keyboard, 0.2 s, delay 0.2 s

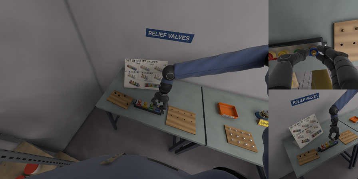R 203 744 433, 0 100 0, 85 0 -53, 19, tips 0 -22 177, 15 20 178, -15 20 178. Base. Camera 823, 0 77 64, 100 0 0

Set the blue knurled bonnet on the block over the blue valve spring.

> k1 e21 x15 middle 0 1 1
